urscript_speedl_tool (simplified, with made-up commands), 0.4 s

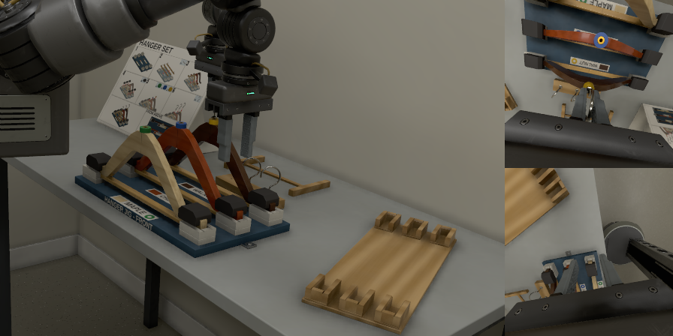R 0 316 1069, 0 100 0, -73 0 -68, 40. L -53 319 1421, 0 100 0, -66 0 75, 10. Base. Camera 1359, 3 30 95, 100 -9 0

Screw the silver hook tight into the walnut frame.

right: speedl(in_tool([0.000, 0.000, 0.000, 0.00, 0.00, 0.00]), a=5)
right: rq_move(163)
left: speedl(in_tool([-0.002, 0.002, -0.002, 0.00, 0.01, 0.00]), a=5)
left: rq_move(117)
set_base([0.000, 0.000, 0.000])
